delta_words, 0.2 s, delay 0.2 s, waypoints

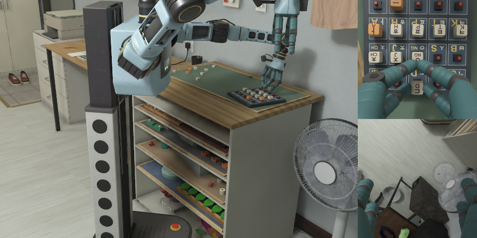R 291 239 1115, 0 100 0, 15 0 99, 112, tips 19 -66 131, 19 66 131, -19 66 131, -19 -66 131. L 413 572 1763, -31 94 -14, -40 0 92, 0, tips 19 6 130, 19 -7 130, -19 -15 131, -19 15 131. Base. Camera 636, 0 39 92, 100 -1 0

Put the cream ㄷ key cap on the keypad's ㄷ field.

R right 0 tipaway 0 L left 1 down 8t500499499i500503499m500505498r500495499 B500500500
